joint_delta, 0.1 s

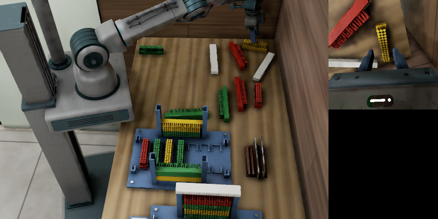R joints -9 75 36 44 -49 65 -107, 750 239 869, 16 -10 -98, 54 84 0, 44. Torso joints 564. Base. Camera 166 -1020 1928, 8 65 -75, 98 -18 -4

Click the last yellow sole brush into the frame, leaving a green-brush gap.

R496528502471495490455500 B500500500
